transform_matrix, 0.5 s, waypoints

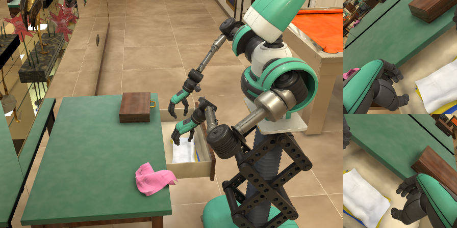R 348 -283 834, -10 7 -99, 99 11 -10, 35, tips 15 22 124, 21 71 125, 4 72 125, -12 72 122, -27 74 109. L 353 -74 827, -3 -7 -100, -100 9 2, 37, tips 15 -21 124, 21 -73 125, 4 -73 125, -13 -73 122, -28 -75 109. Base. Camera 531 1254 1806, -8 -84 -53, -100 9 0
right matrix: -0.101 0.989 -0.105 0.348 0.992 0.108 0.070 -0.283 0.081 -0.097 -0.992 0.834; gripper: 0.035; thumb: 0.015 0.022 0.124; index: 0.021 0.071 0.125; middle: 0.004 0.072 0.125; ring: -0.012 0.072 0.122; little: -0.027 0.074 0.109
left matrix: -0.084 -0.996 -0.031 0.353 -0.994 0.086 -0.072 -0.074 0.074 0.025 -0.997 0.827; gripper: 0.037; thumb: 0.015 -0.021 0.124; index: 0.021 -0.073 0.125; middle: 0.004 -0.073 0.125; ring: -0.013 -0.073 0.122; little: -0.028 -0.075 0.109
base: 0.000 0.000 0.000

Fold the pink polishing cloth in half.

right matrix: -0.100 0.990 -0.102 0.383 0.983 0.114 0.143 -0.233 0.154 -0.086 -0.984 0.905; gripper: 0.041; thumb: 0.015 0.019 0.124; index: 0.021 0.075 0.125; middle: 0.004 0.075 0.125; ring: -0.012 0.075 0.122; little: -0.027 0.077 0.109
left matrix: -0.042 -0.975 0.220 0.344 -0.997 0.026 -0.075 0.024 0.067 -0.222 -0.973 0.848; gripper: 0.043; thumb: 0.015 -0.018 0.124; index: 0.021 -0.076 0.125; middle: 0.004 -0.076 0.125; ring: -0.013 -0.076 0.122; little: -0.028 -0.079 0.109
